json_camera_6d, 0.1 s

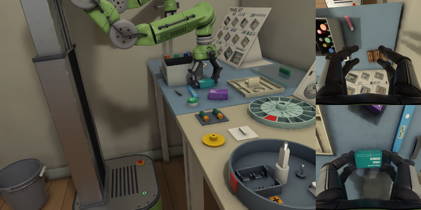R 196 -102 948, 11 91 40, -97 18 -14, 61, tips 19 -38 146, 18 38 147, -18 39 147, -18 -37 146. L 78 -427 1286, 10 91 41, -7 -40 91, 45, tips 19 30 147, 18 -30 146, -18 -31 146, -18 31 147. Base. Camera 1147, -11 -90 -41
{"right": {"position": [0.196, -0.102, 0.948], "rotation": [0.199, 0.376, -0.905, -0.974, 0.176, -0.141], "gripper": 0.061, "thumb": [0.019, -0.038, 0.146], "index": [0.018, 0.038, 0.147], "middle": [-0.018, 0.039, 0.147], "ring": [-0.018, -0.037, 0.146]}, "left": {"position": [0.078, -0.427, 1.286], "rotation": [-0.992, 0.125, -0.024, -0.073, -0.402, 0.913], "gripper": 0.045, "thumb": [0.019, 0.030, 0.147], "index": [0.018, -0.030, 0.146], "middle": [-0.018, -0.031, 0.146], "ring": [-0.018, 0.031, 0.147]}, "base": [0.000, 0.000, 0.000]}

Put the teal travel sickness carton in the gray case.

{"right": {"position": [0.194, -0.114, 0.944], "rotation": [0.199, 0.371, -0.907, -0.973, 0.186, -0.137], "gripper": 0.046, "thumb": [0.019, -0.029, 0.145], "index": [0.018, 0.025, 0.145], "middle": [-0.018, 0.025, 0.145], "ring": [-0.018, -0.024, 0.145]}, "left": {"position": [0.078, -0.427, 1.286], "rotation": [-0.992, 0.125, -0.024, -0.073, -0.402, 0.913], "gripper": 0.045, "thumb": [0.019, 0.031, 0.147], "index": [0.018, -0.030, 0.146], "middle": [-0.018, -0.031, 0.146], "ring": [-0.018, 0.031, 0.147]}, "base": [0.000, 0.000, 0.000]}
